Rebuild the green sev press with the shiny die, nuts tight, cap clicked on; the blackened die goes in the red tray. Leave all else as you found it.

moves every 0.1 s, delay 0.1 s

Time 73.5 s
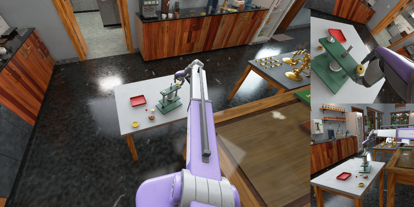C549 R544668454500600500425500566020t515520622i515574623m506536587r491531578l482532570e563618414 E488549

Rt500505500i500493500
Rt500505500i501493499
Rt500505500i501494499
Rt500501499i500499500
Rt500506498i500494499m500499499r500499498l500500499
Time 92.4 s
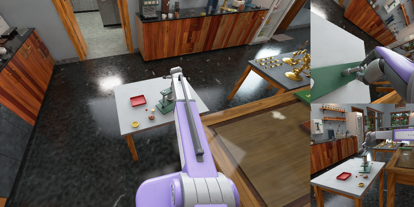C549 R541671451513599497522500598006t515530622i515566623m506536587r491532578l481532571e532620400 E488549

Rt500504500i500497500
Rt500504500i501495499
Rt500501500i500498500
Rt501506498i501494499m500499498r500499498l501500499
Rt501511496i501490498m500498496r500499496l502499496
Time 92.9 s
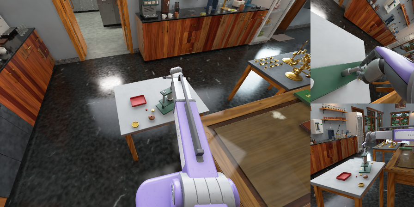C549 R541671451513599497522500598004t515532622i516565623m506536587r491532578l481532571e532620400 E488549

Ri501489498m500498496
Rm500498496r500499496l502500496
Rm500498496r500499496l502500496
Rm501498496r500499496l501500496
Rm501499496r500499496l501499496
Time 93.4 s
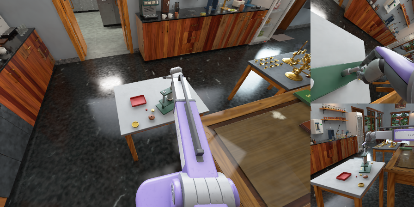C549 R541671451513599497522500598001t515533622i516563622m506533581r492530573l483531564e532620400 E488549

Rm500499496r500499496l501499496
Ri501492498m500499496r500499496l501500496
Rm500499496r500499496
Ri501491498m500499496r500499496
Rr500500496l500501498
Rm500500497r500500496
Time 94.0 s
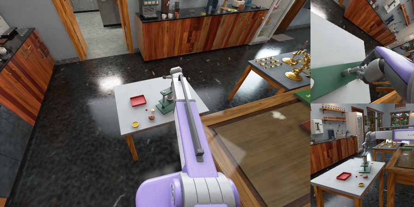C549 R541671451513599497522500598000t515533622i515564622m507531574r492528567l484531558e532620400 E488549

hold
hold
Rm500501498r500500498
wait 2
R501494499t501512496i502488498
R501489499
R501482500
R501478500500500501500
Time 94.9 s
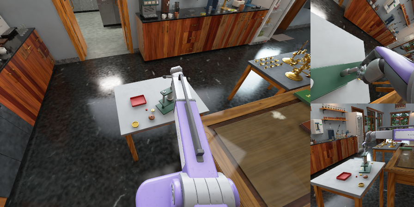C549 R541670451513599497522500598000t515533622i516563622m507533570r492529564l483531556e532619399 E488549

R502481499499498507500
R504486500500497513500
R506491500500496518500
R505495500500496519500
R505497500500496520500
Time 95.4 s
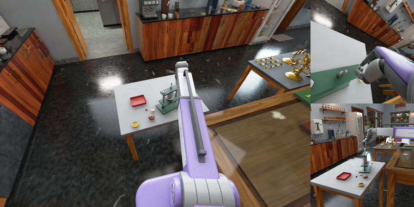C549 R542662452498600497518503598000t515533622i516563622m507533570r492529564l483531556e540612400 E488549

R506498501500496520500
R506499501500496520500
R505500500500496520500
R505500500500496520500
R506500501500496520500
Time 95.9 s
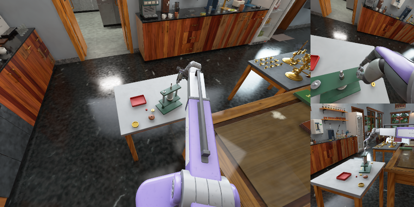C549 R542661452464593496509508599000t515533622i516563622m507533570r492529564l483531556e557614402 E488549

R505501501500496519500
R504502500500496519500
R504502500500496520500
R505502501500496520500
R505503501500496520500
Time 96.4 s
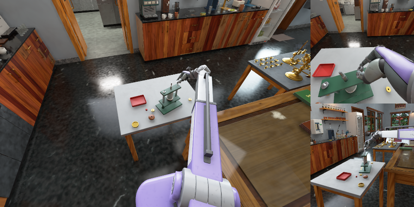C549 R544662453433574492498509600000t515533622i516563622m507533570r492529564l483531556e575625405 E488549

R504502501500496519500
R503503500500496519500
R504504500500496519500t502513495
R504505501500496520500
R503505501500496520500
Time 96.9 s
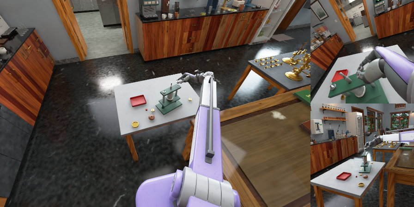C549 R545663453414550487489507599000t515533622i516563622m507533570r492529564l483531556e584636409 E488549

R503505501500496520500
R503506501500496519500
R502509501500497516500
R501511500500498512500
R501507499
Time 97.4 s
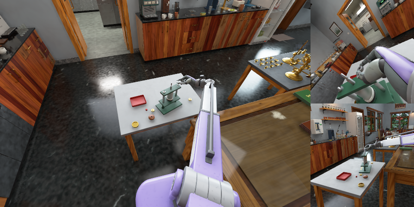C549 R546666454404518480480501598000t516533622i516563622m507533570r492529564l483531556e592656414 E488549

R500502499500499502500
hold
R500499499500500500500
hold
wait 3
R499501500
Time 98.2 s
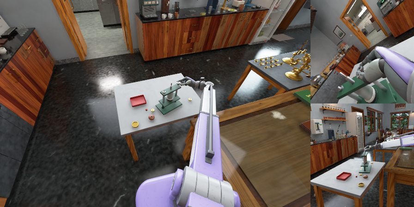C549 R546667454403514480480500598000t516533622i516563622m507533570r492529564l483531556e592657414 E488549

R499503500
R500505500
R500505499
R500505499
R500505499
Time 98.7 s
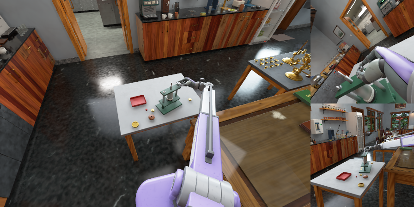C549 R546670454403514480480501598000t516533622i516563622m507533570r492529564l483531556e592660415 E488549

R500505499
R500505499
R500505499
R500504499
R500502499
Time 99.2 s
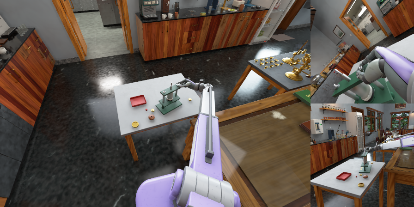C549 R546673454403514480480500598000t516533622i516563622m507533570r492529564l483531556e592662415 E488549

hold
hold
Rt502511496i501491498
R500500499t501505498i500496499r500500499
Rt500499500i500501500r500501500
Rr499500500
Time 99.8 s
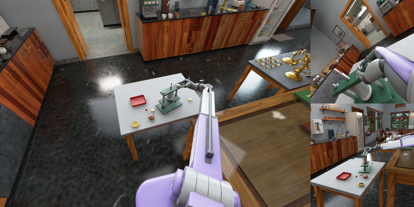C549 R546673454403514480480500598001t516532622i516563622m507533570r492529564l483531556e592663415 E488549

Ri500501500r500500499
Rt500499500i500501500r500500499
Rt500498500i500502500
R500498499t500494500i500506501m500500503r500500503l500500502
R500493499t499492500i499508500m500500507r499501505l499500508
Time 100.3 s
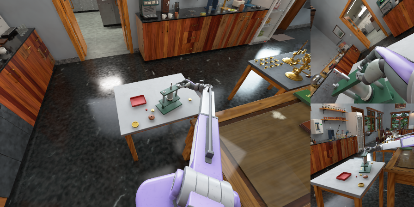C549 R546673454403514480480500598005t516529622i516566623m507533570r492529565l483531556e592663415 E488549

R500487499m500502511r499501506l499500506
R500481499m500502507l499500507
R500477499m500501505r500501503
R500478499m499501503r500501503l501500506
R500482499m499501503r500501503
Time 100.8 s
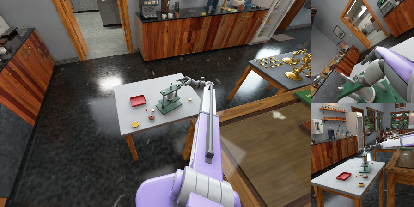C549 R546666454403514480480501598016t515522622i515573623m507534581r492530573l482531565e592657415 E488549

R500489499m500501503r500501503l500501504
Rm500501503r500501503
Rm500501503l500501502
Rm500501503l500501502
hold
Rt500499500i500502500
Rt500493501i502510500m499506511
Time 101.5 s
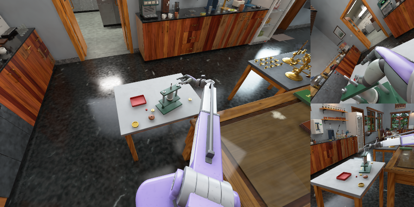C549 R546662454403514480480500598018t515522622i515573623m507536587r492532578l482532570e592653414 E488549

Rt500481502i504520499m498525529
Rt500473500i506525496m499548534
Rt500475499i506521496m501556524
Ri505512497m502543508
Rm501526501
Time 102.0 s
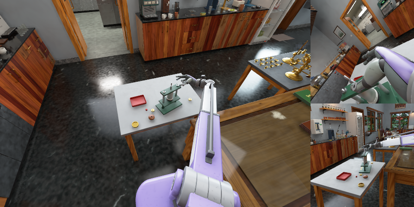C549 R546662454403514480480500598086t515494623i522601620m505588624r492532578l482532570e592653414 E488549

Rm500511499
hold
R498496499502499497500t500504500i500497501m500495500
R496493497504498491500t500507500i500494502m500491500
R493490495506497485500t500510500i500491503m500488500
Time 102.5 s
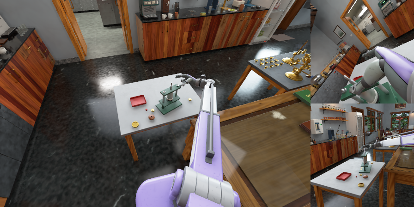C549 R545662454404517479479500598093t515492622i523602620m506602623r492532578l482532570e592652414 E488549

R492488494508496482500t500510500i500490503m500489500
R491488494508495482500t500511500i500489502m500490500
R491488495508495482500t500505500i500495501m500496500
R492488494508496482500t500503500i500496501m500497500
R491488494508496482500t500502500i500498500
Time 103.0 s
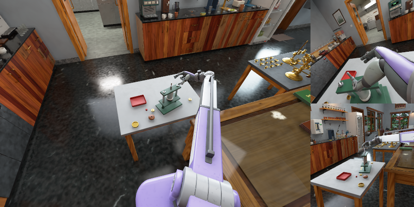C549 R542658452416548477471495595068t515505622i523589623m506588623r492532578l482532570e586637414 E488549

R490488494508495481500
R490490494508495481500t500499500i500501500
R491490494508495482500t500505499i500498500m500497499r500499498l501500499
R490490493508496482500t500501500i500499500m501500500r500499500l501500500
R491490493508496482500t500503500m500499500
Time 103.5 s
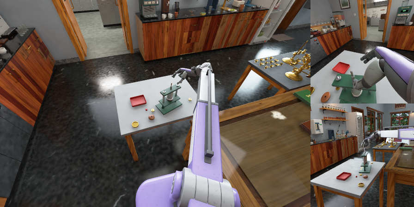C549 R538654449438576479461493592062t515509622i523586623m506585623r492531577l482532570e577621411 E488549

R490490493508495482500t500499500m500501500l500500501
R490491494508495482500
R490491494508496481500m500501500
R490493493508496481500
R490493493508495482500
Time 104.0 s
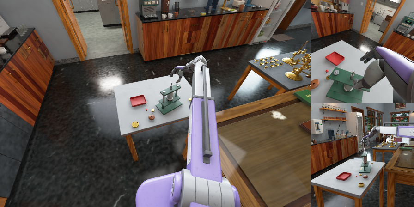C549 R533650446471595489451495587063t515508622i523586623m506586623r492531578l482532570e560606405 E488549

R490495493508495482500
R490496493508495482500
R491502494507497485500
R494509496505498490500
R497511497502499494500
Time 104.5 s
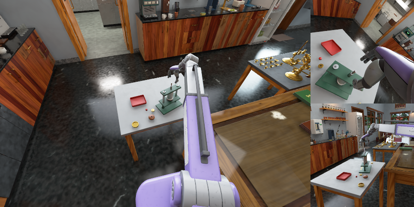C549 R530650444496600499445499584063t515508622i523586623m506587623r492531578l482532570e549602399 E488549

R500507498
hold
hold
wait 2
R501504500
R501511501
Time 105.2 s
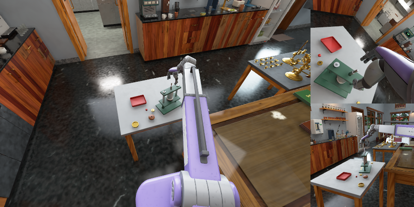C549 R530653444500600500444500583063t515508622i523586623m506587623r492531578l482532570e546605398 E488549

R501521500
R501528499t500502500i500498500m500498500
R501535499t500505500i500495500m500495500
R500537500
R500534499i500495500m500495500
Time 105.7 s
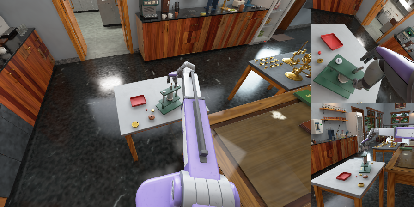C549 R530664444500600500444500583059t515510622i523584623m506585623r492531578l482532570e546614398 E488549

R500526499t500502500i500495500m500495500
R501514499t500502500i500495500m500495500
R501505499501500500500t500502500i501500500m500499500
Rt500503500i500501500
Rt500504499i500497500m500496499
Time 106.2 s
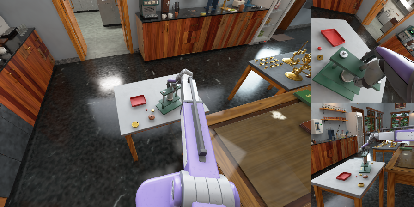C549 R530676445500600500444500583050t515514622i524580623m506580623r492531578l482532570e547624398 E488549

Rt501513498i499491500m500490498r500499497l501500497
Rt501522495i499486499m500485497r500499496l502499496
Rt502524494i499485498m500485496r500499496
Rt502525494i499485498m499485496r500499496l502499496
Rr500499496l501499496
Rr500499496l501499496
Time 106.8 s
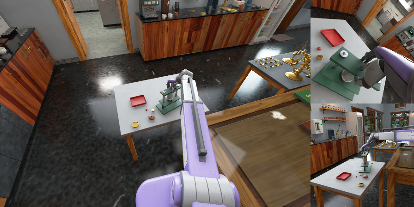C549 R530676445500600500445500583046t515516622i524578623m506578623r492529573l483531564e546624398 E488549

Rr500499496l501499496
Rr500499496l501500497
Rr500499496
R501497499r500499496l500501498
R501494499
R501491499
R500488499t502526493r500500497l500501499
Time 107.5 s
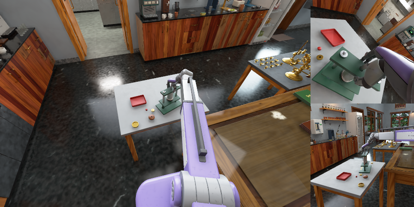C549 R530675444500600500444500583047t515516622i524577623m506578623r492528567l484531558e547623398 E488549

R500489499
R500491499
R501494499
Rr500501498
hold
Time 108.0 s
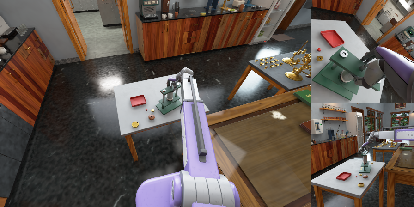C549 R530672444500600500445500583046t515516622i524577623m506578623r492528565l483531557e546621398 E488549

hold
R500490499t502528492i498484498m500484496
R500483499t502529492
R500474499t502529491
R501467499t502530491
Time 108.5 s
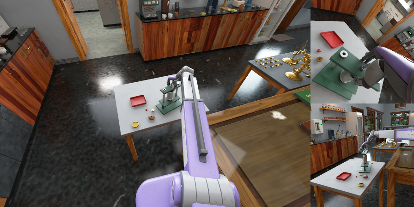C549 R530669444500600500444500583046t515516622i523577623m506577623r492528564l483531557e546619398 E488549

R501461499
R501458499
R503462498
R508469498
R519483495
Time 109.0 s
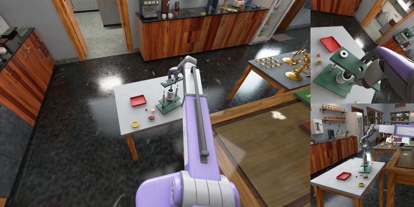C549 R532650444500600500445500583046t515516622i523577623m506577623r492528564l483531557e548602398 E488549

R528499493
R533511491
R534518491
R534523491
R531525492
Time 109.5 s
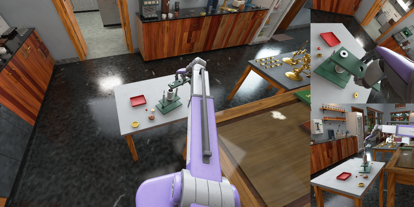C549 R547656440500600501444499583046t515516622i523577623m506577623r492529564l483531557e561608394 E488549

R529527492
R528529492
R526530493
R525531493
R522533494
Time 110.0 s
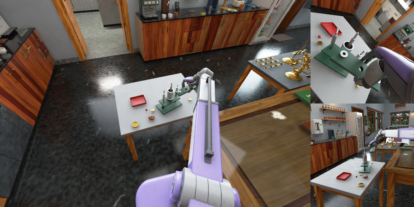C549 R560671437500600500444499583046t515516622i523577623m506577623r492529564l483531557e570619392 E488549

R520533494
R518534494
R516535495
R513536496
R511537496
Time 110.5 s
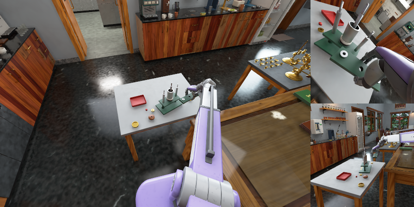C549 R569690435500600500444499583046t515516622i523577623m506577623r492529564l483531557e579635390 E488549

R509538496
R506538497
R503537498
R501536498
R500532499
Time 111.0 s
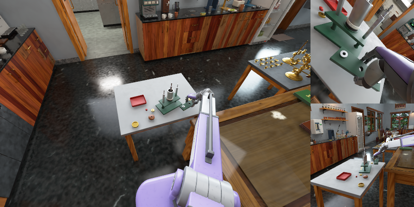C549 R573711434500600500444499583046t515516622i523577623m506577623r492529564l483531557e583653390 E488549

R500525499
R500518499
R500514499t501523494i499488498m500488497
R500507499500500500500t500508499i500496500m500496499
Rt500499500i500501500m500501500r500500501
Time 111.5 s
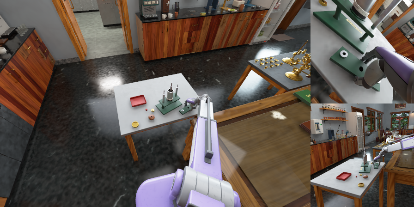C549 R573724434500600500445500583047t515516622i523577623m506577623r492529564l483531557e583665391 E488549

Rr500500499
Rt500499500i499500500r500500499
R500500499t500499500i500501500m500501500r500500499
Rt500497500i500502500m500502500
Rt501493500i500506500m500506500r500500503l500499504
Rt501491500i500507500m500509500r499499505l499500504
Rt500491500i500505500m500507500r499502508l499500509
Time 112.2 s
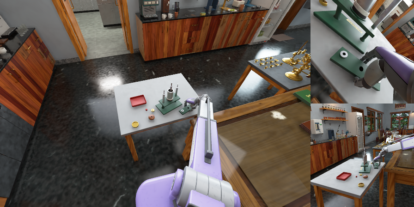C549 R573724434500600500444500583057t515511622i523584623m506583623r493528566l483531559e583665391 E488549

Rm500502500r499501506l500500505
Rt500499500r499503508l500501509
R500497499t500506500i500499500m500497499
R500491499t501518499i500493501m500491499r500501500l501501502
R500486500t502528496i499487501m500486498r500499496l501500497
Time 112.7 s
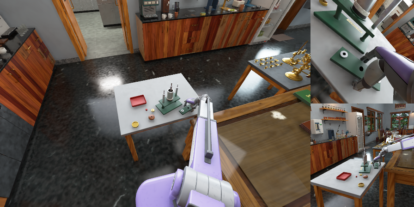C549 R573724434500600500444500583065t515506622i523587623m506587623r491531577l482531569e583665391 E488549

R500483500t501525495i499487500m500487498l502499496
R500487500t499487501i501506499m500507501r500501502l500501502
R500493499t498478503i501511499r500501503l500500502
Rt499479502r500501503
Rt500493500m500504500l500501502
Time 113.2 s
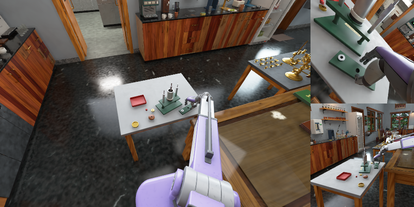C549 R573718434500600500444500583052t515516622i523583623m506583623r491531577l483532568e583660391 E488549

Rl500501503
hold
Rt500498501i499503500m500496499
Rt500492501i497508499m499485497
Rt500486501i495513497m498466484
Rt500485499i494513496m499460474
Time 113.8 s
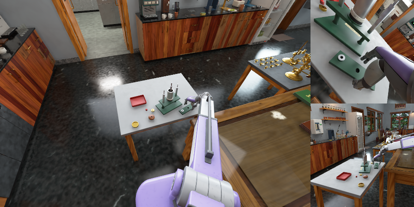C549 R573718434500600500444500583065t515506623i523590623m506581622r491531579l482532570e583660391 E488549

Rt500489499i495509497m501469474
Rt500494499m501485484
Rm501494492
Rm501496493
R500497500t500502500i500499501m501497494
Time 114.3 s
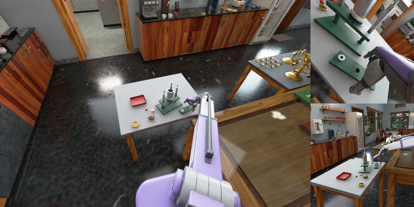C549 R573718434500600500444500583066t515490622i516603619m506539593r491531579l482532570e583660391 E488549

R498486500t500505500i499495501
R496471500t500508500i499492502
R491457501t500510500i500491502
R486449503499500500500t500510499i500493502
R480445505498500499500t500511493i500492497
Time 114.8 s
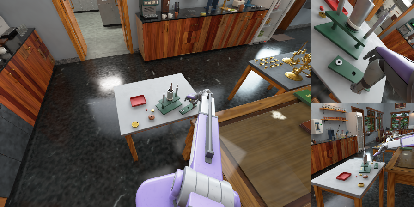C549 R571708435500600500444500583053t515498622i515595621m507536587r491531579l482532570e581651390 E488549

R477445505t500511487i500491491
R473446506499500499500t500509487i500490486
R471448506498500499500t501509490i501490486
R468450507t501509494i501490492
R466451508498500499500t502510496i502490497
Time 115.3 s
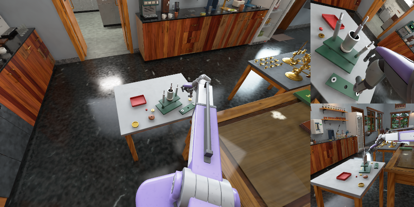C549 R559680438502600497445503583029t516515608i515580609m507536587r491531579l482532570e570627394 E488549

R464452509498500499500t501510498i501491499
R463454508498499499500t501504499
R463456508498499499500t500503499
R464461508498500499500i500498500
R470473507t500502500i500499500
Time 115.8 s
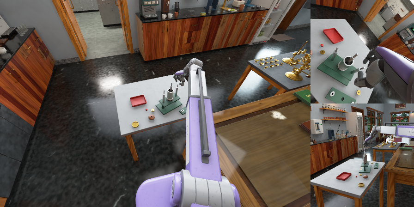C549 R539654442505600493444508583011t517526604i517569605m507536587r491531579l482532570e550603401 E488549

R477485505499500500500t500500499i501497499m500500499r500500499
R488501503t500504498i501493497m500499497r500499496l500500498
R496512501t500501500i500501500m499500500r500500499l500500501
R500511499t500500501i499502501
hold
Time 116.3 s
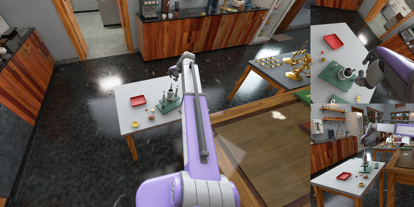C549 R531652445505600492444510583006t517529603i518565604m506536586r491531577l482532569e545602403 E488549

hold
hold
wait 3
R500500499
hold
hold
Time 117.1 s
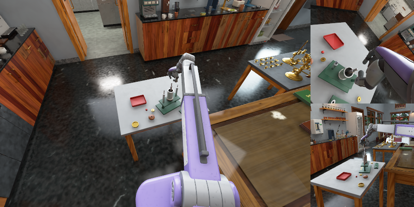C549 R531653444505600492444509583009t517528604i518567605m506536587r491532578l482532570e545603403 E488549

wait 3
R501505500
R501512500
R501521500
R501527499t500502500i500498500
R501531499t501505500i501495499
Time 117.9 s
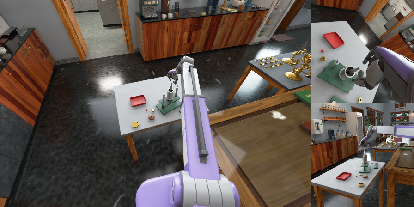C549 R531659445505600492444509583009t517528604i518567605m506536587r491532578l482532570e545607403 E488549

R500532499
R500528499t500504500i501495499
R500521499i501495499
R501511499i500495499
R501503499i499500500
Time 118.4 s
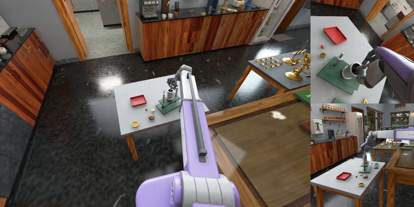C549 R531673445505600492444510583000t517533604i519560604m506536587r491532578l482532570e545619403 E488549

Rt501504497i501495497m501500498r500499498l500500499
Rt501511494i502490494m501498496r500499496l501499497
Rt502515491i503485490m501498496l502499496
Ri503486491m500498496r500499496l502500496
Rt501516491i503485490m500498496r500499496l502500496
Rm500498496r500499496l501499496
